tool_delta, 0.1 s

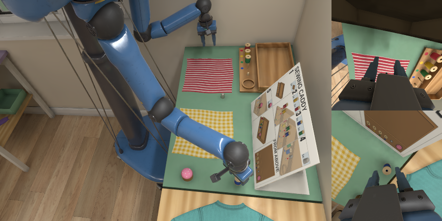R 130 960 393, 11 99 9, 60 0 -80, 48. L 95 935 1143, 10 99 -2, 98 -10 -15, 45. Base. Camera 1026, -12 79 60, 99 15 0

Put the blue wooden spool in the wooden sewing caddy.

R498500518500500500500 L500500500 B500500500
